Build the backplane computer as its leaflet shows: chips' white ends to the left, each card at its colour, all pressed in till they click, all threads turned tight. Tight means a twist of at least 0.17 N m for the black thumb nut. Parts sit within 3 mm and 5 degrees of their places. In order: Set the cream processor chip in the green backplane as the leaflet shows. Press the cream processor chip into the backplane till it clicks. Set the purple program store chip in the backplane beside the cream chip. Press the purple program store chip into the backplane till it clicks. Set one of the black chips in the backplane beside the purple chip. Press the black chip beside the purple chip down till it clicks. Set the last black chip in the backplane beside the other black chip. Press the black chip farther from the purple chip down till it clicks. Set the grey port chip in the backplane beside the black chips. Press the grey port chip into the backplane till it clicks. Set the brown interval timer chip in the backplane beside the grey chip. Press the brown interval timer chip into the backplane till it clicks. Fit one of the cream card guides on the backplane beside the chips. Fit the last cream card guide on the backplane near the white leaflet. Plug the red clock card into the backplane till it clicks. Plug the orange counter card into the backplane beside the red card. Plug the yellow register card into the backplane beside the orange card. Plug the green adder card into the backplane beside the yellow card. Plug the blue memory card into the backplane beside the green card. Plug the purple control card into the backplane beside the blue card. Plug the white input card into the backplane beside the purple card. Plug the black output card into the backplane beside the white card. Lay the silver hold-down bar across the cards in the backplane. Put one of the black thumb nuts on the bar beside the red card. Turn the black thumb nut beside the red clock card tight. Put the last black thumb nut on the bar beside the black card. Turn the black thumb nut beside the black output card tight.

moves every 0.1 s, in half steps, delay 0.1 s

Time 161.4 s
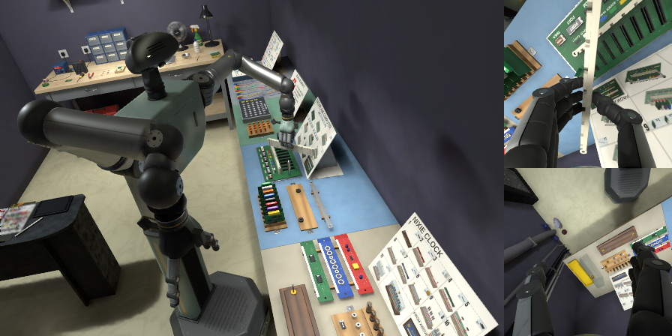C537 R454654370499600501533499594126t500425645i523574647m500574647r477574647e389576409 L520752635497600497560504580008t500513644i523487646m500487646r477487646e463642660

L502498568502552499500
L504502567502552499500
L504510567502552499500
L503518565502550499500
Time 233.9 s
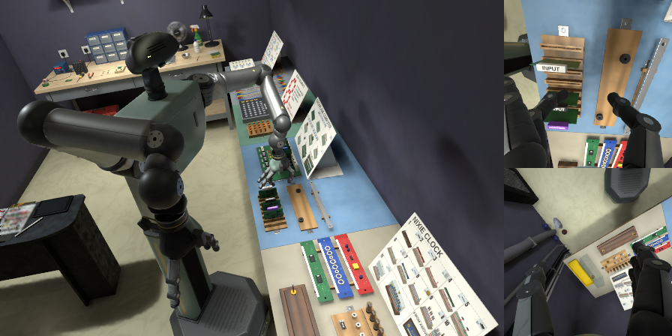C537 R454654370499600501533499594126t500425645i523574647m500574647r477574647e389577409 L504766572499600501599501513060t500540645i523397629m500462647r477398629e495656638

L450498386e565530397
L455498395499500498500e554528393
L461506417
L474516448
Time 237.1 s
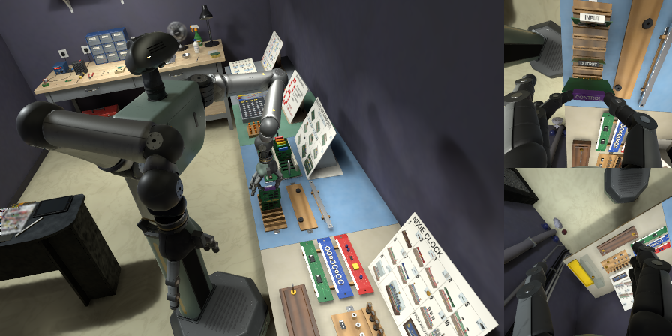C537 R454654369499600501533499594126t500425645i523574647m500574647r477574647e389577409 L492749553499600502599501513044t500533644i523418643m500471646r477421645e511655615

L495490625
L498500626501500502500
L502502626501500502500
L508502623501500502500
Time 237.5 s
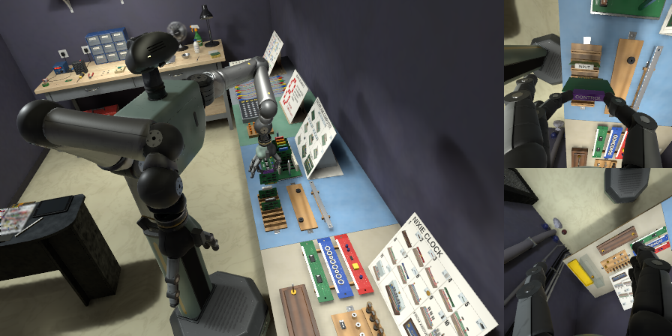C537 R454653370500600501533499594126t500425645i523574647m500574647r477574647e389577409 L491747579497600501599503513044t500533644i523419644m500471646r477422645e492649643

L511502626501500502500
L518500623501500502500
L525500622t500481495i500502500r500501500
L531502621501500502500e425488524
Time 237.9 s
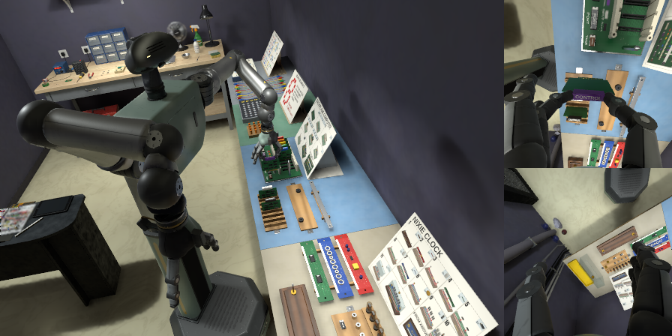C537 R454654370500600501533499594126t500425645i523574647m500574647r477574647e389577409 L495747605495600501599505514044t500533644i523419644m500471646r477422645e466643660

Re505500502 L538502617i500502501e444496517
L545500614501502502500i500502501e465498506
L548502610e488498504
L549506612501500502500
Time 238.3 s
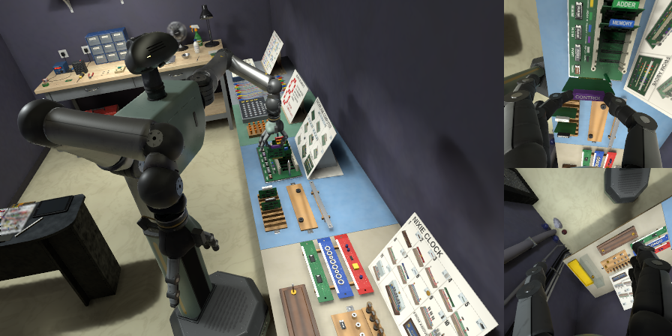C537 R454653370499600501533499594126t500425645i523574647m500574647r477574647e390577409 L503748631494600501599506513044t500533644i523422645m500471646r477423645e453642664

L547514604
L535540576500500500500
L521566547
L509564522
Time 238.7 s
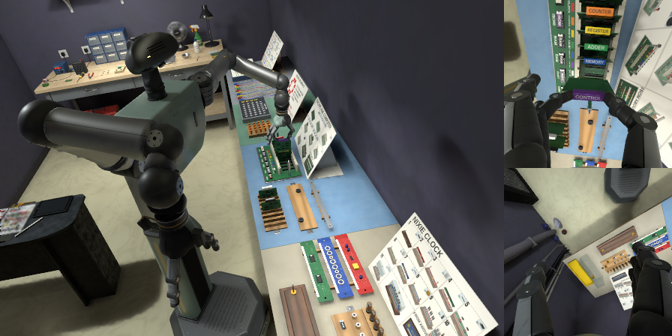C537 R454654370499600501533499594126t500425645i523574647m500574647r477574647e390577409 L512754651493600500599507513044t500533644i523422645m500471646r477423645e456642663

L501550506
L496524497
hold
hold
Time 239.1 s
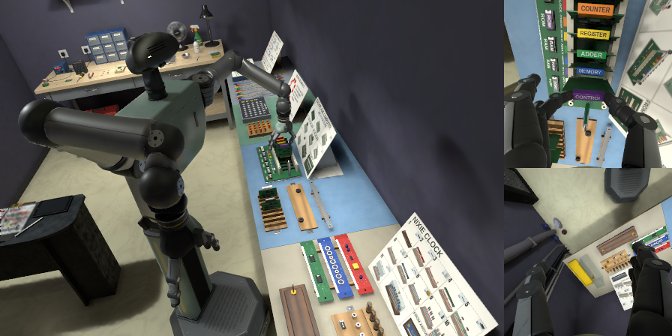C537 R454654370499600501533499594126t500425645i523574647m500574647r477574647e389577409 L513764652493600501599507513044t500533644i523422645m500471646r477423645e462644661

hold
hold
hold
hold
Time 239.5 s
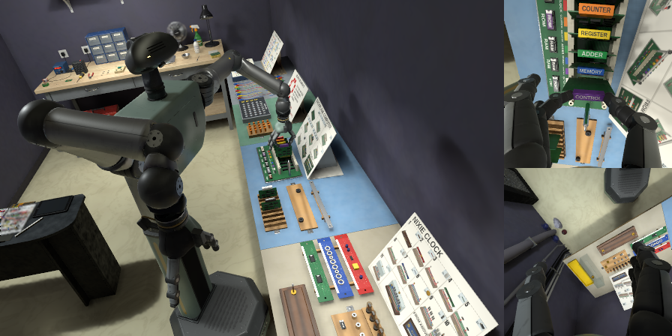C537 R454654370499600501533499594126t500425645i523574647m500574647r477574647e389577409 L513763652493600501599507513044t500533644i523422645m500471646r477423645e462644661

hold
L497498499498500501500
hold
hold
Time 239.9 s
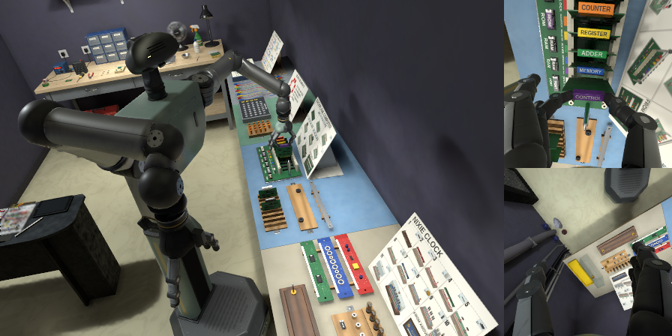C537 R454654370499600501533499594126t500425645i523574647m500574647r477574647e389577409 L513763652493600500599507513044t500533644i523422645m500471646r477423645e462644661

L500506500
L503512501498500501500
L504514500
L502514499499500498500
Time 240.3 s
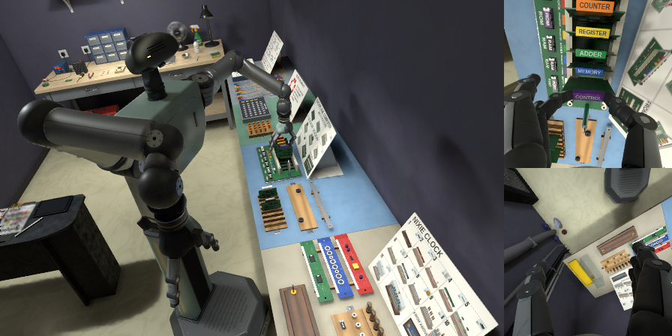C537 R454654370499600501533499594126t500425645i523574647m500574647r477574647e389577409 L514765652492600499599508513044t500533644i523422645m500471646r477423645e463644660

L493512499501500493500
L486510498501500488500
L488504499502500490500
L493500499
